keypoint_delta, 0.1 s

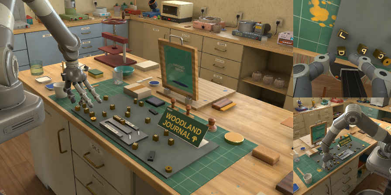R -331 626 1302, 4 100 -3, 84 -5 -54, 26, tips 0 -26 176, 30 124 158, 0 23 179, -30 125 157. Base. Camera 693, 1 42 91, 100 -2 0

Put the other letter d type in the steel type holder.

R500502500496501502504501498t500500500i500501499m500500500r500500501 B500500500
